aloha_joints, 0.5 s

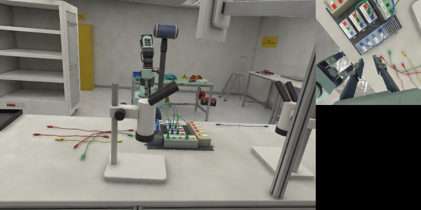R joints 22 14 21 94 -2 72 -71, 495 -19 245, 2 6 -100, 94 -35 0, 36. Torso joints 429. Base. Camera 1801 -111 606, -94 12 -31, 10 99 8
[0.380, 0.252, 0.361, 1.635, -0.028, 1.255, -1.233, 0.26, 0.429, 0.000, 0.000, 0.000]

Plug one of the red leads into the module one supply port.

[0.506, 0.399, 0.248, 1.457, 0.048, 1.228, -1.132, 0.26, 0.429, 0.000, 0.000, 0.000]
